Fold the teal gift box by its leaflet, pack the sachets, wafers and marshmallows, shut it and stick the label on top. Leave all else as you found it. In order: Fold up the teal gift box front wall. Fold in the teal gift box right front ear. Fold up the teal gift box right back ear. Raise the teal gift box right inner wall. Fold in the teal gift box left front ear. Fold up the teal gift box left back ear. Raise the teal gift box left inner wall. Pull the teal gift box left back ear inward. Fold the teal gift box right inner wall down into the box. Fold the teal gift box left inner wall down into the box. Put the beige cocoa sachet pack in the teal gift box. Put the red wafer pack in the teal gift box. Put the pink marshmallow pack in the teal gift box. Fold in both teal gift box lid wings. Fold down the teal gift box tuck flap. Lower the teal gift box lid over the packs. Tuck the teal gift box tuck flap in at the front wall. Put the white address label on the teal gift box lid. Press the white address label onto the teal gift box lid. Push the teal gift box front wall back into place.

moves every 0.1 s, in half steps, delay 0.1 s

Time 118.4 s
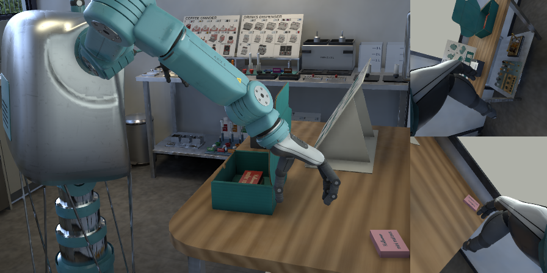C518 R544604464500600500600500493076t515501625i521592626m504592625e465511451 L471586677525594523432500573092t515507625i521400626m504400626e376550699

R499500497500502500500
hold
hold
hold
R531504502
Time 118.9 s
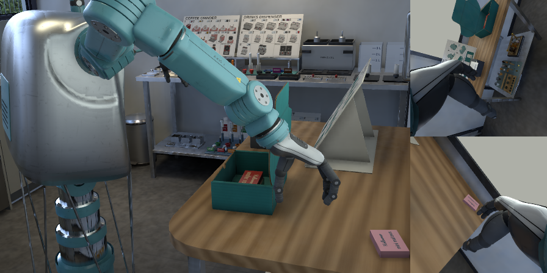C518 R544604464500600500600500492076t515501625i521592626m504592625e465511451 L471586677525594523432500573092t515507625i521400626m504400626e376550699

R562508504
R583514505
R590512504
R594510505
